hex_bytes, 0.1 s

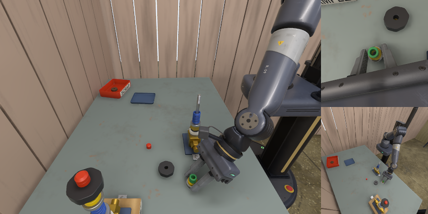R 79 427 257, -61 77 -16, -26 0 97, 33. Base. Camera 444, -1 56 83, 100 3 0

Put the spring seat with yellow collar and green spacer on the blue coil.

80A8027F8800800800FFF800800800
